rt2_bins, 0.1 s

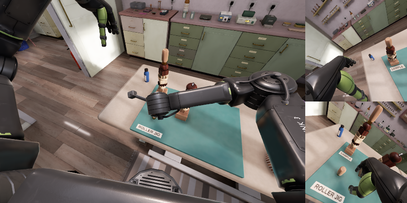R 410 32 174, 2 7 -100, 97 -24 0, 30, tips 15 16 124, 16 78 125, 7 43 74, -10 40 66, -21 39 59. L 533 248 456, 0 0 -100, -100 0 0, 96, tips 15 12 123, 21 -106 124, 4 -106 125, -13 -107 122, -28 -104 102. Camera 99 14 630, 62 10 -78, 16 -99 0

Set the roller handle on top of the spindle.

0 140 135 121 124 127 129 175 128 128 128 128 128 128 128 128 128 128 128 128 128 128 128 128 128 128 128 128 128 0 128 128 128 128 128 128 128 128 128 128 128 128 128 128 128
